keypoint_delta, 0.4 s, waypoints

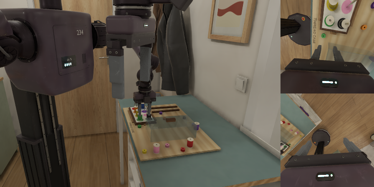R -13 109 368, 0 100 0, -40 0 -92, 110. L 27 452 948, 0 100 1, 96 0 29, 40. Base. Camera 559, 0 34 94, 100 -1 0

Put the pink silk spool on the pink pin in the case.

R499500499501500500501501500 L539507340500500500500499500 B500500500
